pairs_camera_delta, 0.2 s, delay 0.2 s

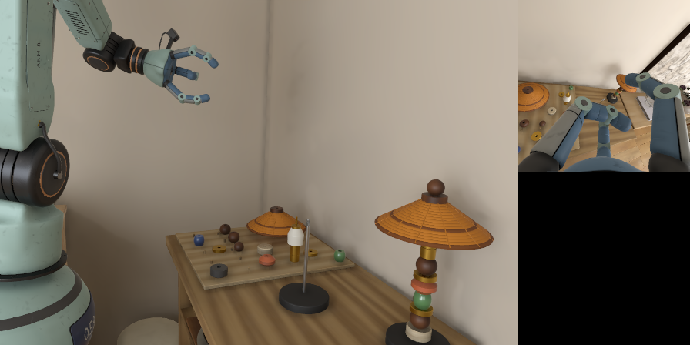R -115 -214 917, 96 27 3, -4 23 -97, 60, tips 0 28 102, 37 22 147, -37 22 147. Base. Camera 1265, 3 -98 -19

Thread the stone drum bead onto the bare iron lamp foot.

position x=+0 y=+0 z=+1 grip=-1 thumb thumb_x=+0 thumb_y=+0 thumb_z=+0 index index_x=+0 index_y=+0 index_z=+0 middle middle_x=+0 middle_y=+0 middle_z=+0 | base forward=-5 left=+39 turn_left=+0.0
